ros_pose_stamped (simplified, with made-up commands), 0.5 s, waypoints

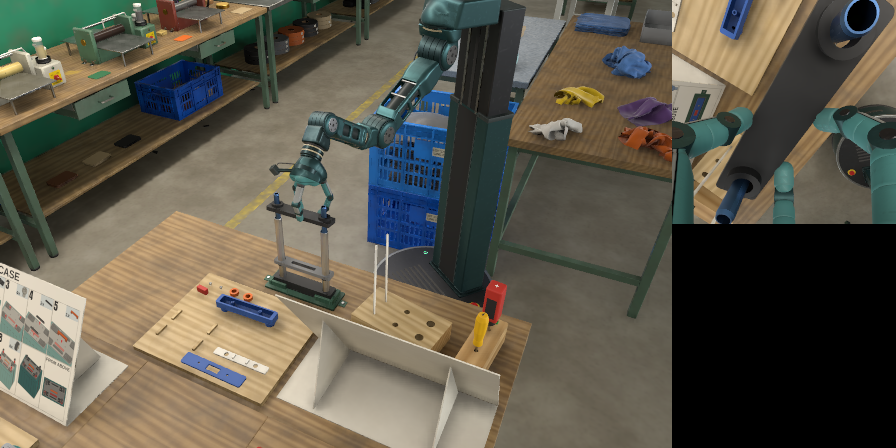R 650 294 295, 12 10 -99, -76 -64 -15, 57, tips 0 -38 153, 32 18 152, -31 18 152. Base. Camera 1060 1500 1166, -31 -75 -59, -92 39 -2
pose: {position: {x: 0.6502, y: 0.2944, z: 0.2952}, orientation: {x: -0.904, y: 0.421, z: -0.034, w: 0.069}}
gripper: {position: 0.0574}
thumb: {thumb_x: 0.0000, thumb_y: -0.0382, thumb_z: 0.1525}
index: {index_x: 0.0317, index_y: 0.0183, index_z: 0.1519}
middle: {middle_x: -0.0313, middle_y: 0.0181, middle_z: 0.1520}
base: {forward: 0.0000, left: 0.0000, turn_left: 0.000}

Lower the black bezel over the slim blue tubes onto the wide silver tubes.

pose: {position: {x: 0.6487, y: 0.2937, z: 0.2680}, orientation: {x: -0.902, y: 0.420, z: -0.043, w: 0.094}}
gripper: {position: 0.0422}
thumb: {thumb_x: 0.0000, thumb_y: -0.0304, thumb_z: 0.1506}
index: {index_x: 0.0296, index_y: 0.0133, index_z: 0.1509}
middle: {middle_x: -0.0293, middle_y: 0.0131, middle_z: 0.1510}
base: {forward: -0.0001, left: 0.0000, turn_left: 0.000}
